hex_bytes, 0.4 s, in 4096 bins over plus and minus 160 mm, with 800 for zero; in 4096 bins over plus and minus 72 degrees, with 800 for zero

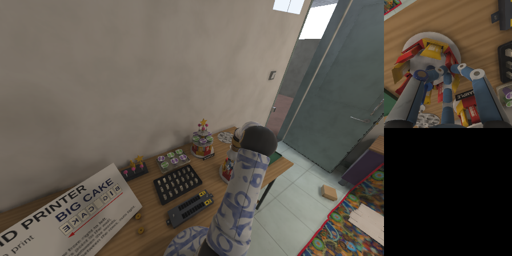R 247 657 548, -6 100 -4, -91 -4 42, 7, tips 0 -9 147, 13 8 147, -10 5 147. Base. Camera 770, 0 55 84, 100 0 0

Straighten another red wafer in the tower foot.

800800800800800800FFF8008357F07A17D77DE8497DE7DE800800800
